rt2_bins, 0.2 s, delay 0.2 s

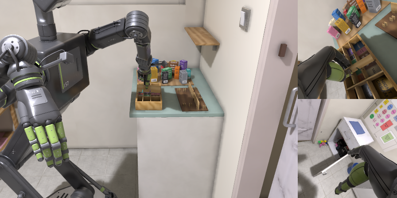R 318 -444 343, -1 0 -100, 79 -62 0, 96, tips 15 -12 123, 21 106 124, 4 106 125, -13 107 122, -28 104 102. L 278 460 100, -3 1 -100, 27 -96 -1, 0, tips 14 -39 124, 20 -54 125, 4 -54 124, -10 -40 66, -21 -39 60. Base. Camera 663 -855 708, -24 86 -45, 96 27 0

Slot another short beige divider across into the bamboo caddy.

0 128 128 128 128 128 128 0 128 128 128 128 128 128 128 128 128 128 128 128 128 128 128 128 128 128 128 127 127 255 128 128 128 128 128 128 128 128 128 128 128 128 128 128 128 128 128 128
